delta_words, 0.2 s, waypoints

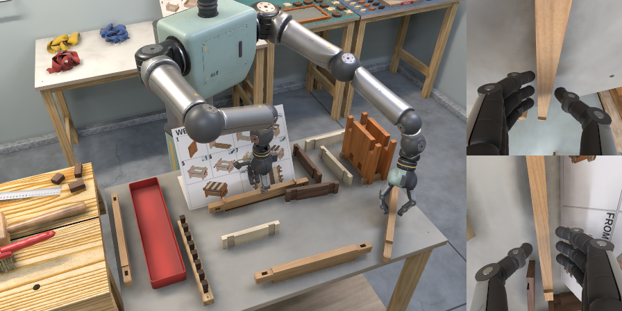R 64 1064 1083, -1 100 3, -32 -3 95, 34, tips 0 -27 145, 23 25 146, 0 25 146, -23 25 146. L 508 1087 973, -20 89 -41, 93 3 -37, 29, tips 0 24 145, 23 -22 147, 0 -22 147, -23 -22 147. Base. Camera 1995, -2 65 76, 100 3 0

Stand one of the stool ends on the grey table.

R right 0 tipaway 0 open 1t500500500i500500500m500500500r500500500 L left 1 up 17 away 1 tipaway 1 open 3t500501500i500499500m500499500r500499500 B501500500
